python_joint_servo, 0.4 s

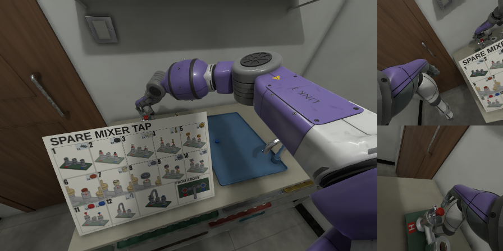R joints 120 23 -110 70 85 -38 23, 673 -48 118, 6 0 -100, 86 51 5, 16, tips 18 25 106, 17 68 108, 7 44 67, -10 42 59. L joints 101 79 -39 130 84 -96 47, 401 291 319, 0 0 -100, -100 0 0, 96, tips 15 12 123, 21 -106 124, 4 -106 125, -13 -107 122. Torso joints 442. Base. Head -24 41. Camera 159 -35 484, 69 -31 -66, -41 -91 0
right.servo_j([2.101, 0.399, -1.920, 1.214, 1.479, -0.661, 0.397])
right.gripper.move(0.016)
right.move_thumb(0.018, 0.025, 0.106)
right.move_index(0.017, 0.068, 0.108)
right.move_middle(0.007, 0.044, 0.067)
right.move_ring(-0.010, 0.042, 0.059)
left.servo_j([1.766, 1.384, -0.676, 2.277, 1.475, -1.677, 0.821])
left.gripper.move(0.096)
left.move_thumb(0.015, 0.012, 0.123)
left.move_index(0.021, -0.106, 0.124)
left.move_middle(0.004, -0.106, 0.125)
left.move_ring(-0.013, -0.107, 0.122)
torso.move(0.442)
base.move(0.000, 0.000, 0.000)
head.move(-0.421, 0.715)

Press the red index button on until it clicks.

right.servo_j([2.119, 0.404, -1.908, 1.221, 1.492, -0.683, 0.389])
right.gripper.move(0.013)
right.move_thumb(0.017, 0.028, 0.106)
right.move_index(0.017, 0.066, 0.108)
right.move_middle(0.007, 0.044, 0.074)
right.move_ring(-0.010, 0.040, 0.065)
